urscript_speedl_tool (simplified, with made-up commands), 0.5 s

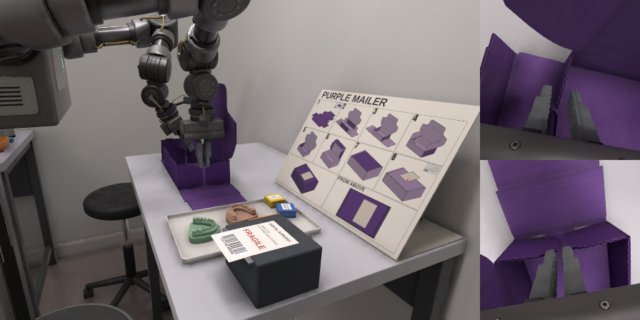R -101 260 818, 0 100 0, -91 0 -40, 9. L -172 266 1021, 45 87 18, 39 -1 -92, 22. Base. Camera 330, 0 29 96, 100 0 0

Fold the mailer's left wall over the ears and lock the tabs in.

right: speedl(in_tool([0.000, 0.000, 0.000, 0.00, 0.00, 0.00]), a=5)
right: rq_move(228)
left: speedl(in_tool([0.033, -0.095, -0.098, -0.27, -0.12, -0.12]), a=5)
left: rq_move(171)
set_base([0.000, 0.000, 0.000])
